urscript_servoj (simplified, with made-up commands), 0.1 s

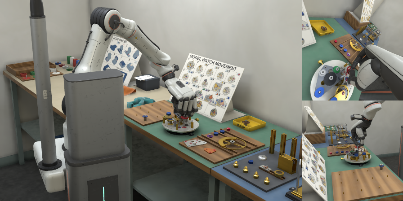R joints 63 19 111 -64 69 97, 172 -523 86, 0 0 -100, -89 -46 0, 0, tips 24 52 155, 26 78 157, 10 64 89, -15 61 79, -32 60 72. Torso joints 519. Base. Camera -1591 372 872, 87 -36 -34, -38 -92 0
servoj([1.1076, 0.3364, 1.9316, -1.1165, 1.2015, 1.6959])
rq_move(255)
set_thumb([0.024, 0.052, 0.155])
set_index([0.026, 0.078, 0.157])
set_middle([0.010, 0.064, 0.089])
set_ring([-0.015, 0.061, 0.079])
set_little([-0.032, 0.060, 0.072])
set_torso([0.519])
set_base([0.000, 0.000, 0.0000])

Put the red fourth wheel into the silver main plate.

servoj([1.1069, 0.3370, 1.9307, -1.1162, 1.2015, 1.6958])
set_thumb([0.025, 0.060, 0.151])
set_index([0.027, 0.071, 0.153])
set_middle([0.009, 0.064, 0.089])
set_ring([-0.015, 0.062, 0.079])
set_little([-0.031, 0.060, 0.072])
